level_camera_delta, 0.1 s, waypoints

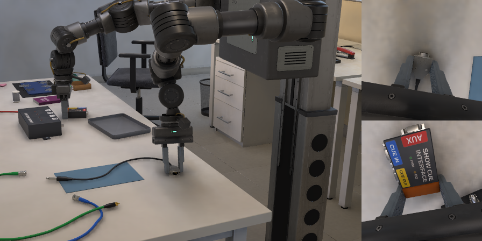R -423 608 1952, 0 100 0, 14 0 -99, 55. L -9 606 1437, 6 97 -25, -98 0 -21, 30. Base. Camera 621, 1 31 95, 100 -2 0

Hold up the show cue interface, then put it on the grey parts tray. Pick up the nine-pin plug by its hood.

R510479494499501500490 L497479505500489500470 B501500500
